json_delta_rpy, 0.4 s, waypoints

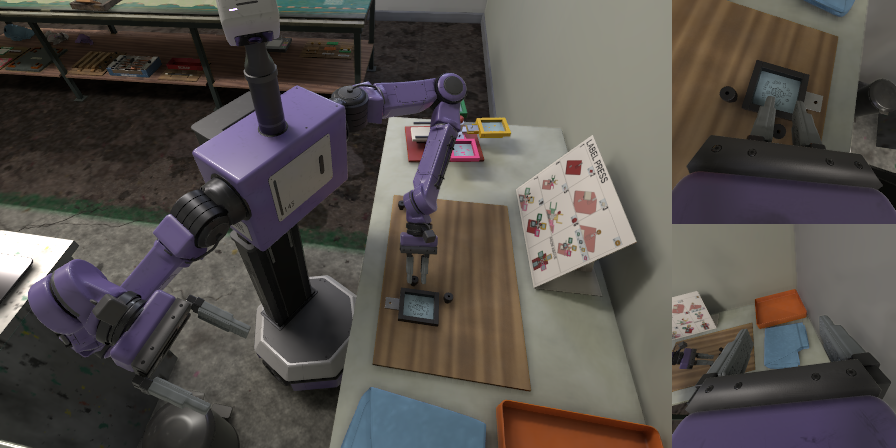R 400 -414 495, 87 34 -36, 37 -93 3, 94. L 423 93 83, 40 -55 -73, -81 -58 0, 27. Base. Camera 645 -428 986, -45 45 -77, 76 65 -5

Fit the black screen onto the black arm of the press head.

{"right": {"position": {"x": -0.3, "y": 0.3, "z": 0.1}}, "left": {"position": {"x": -3.2, "y": -57.6, "z": -21.3}, "rotation": {"roll": -0.1, "pitch": 0.0, "yaw": -5.6}}}
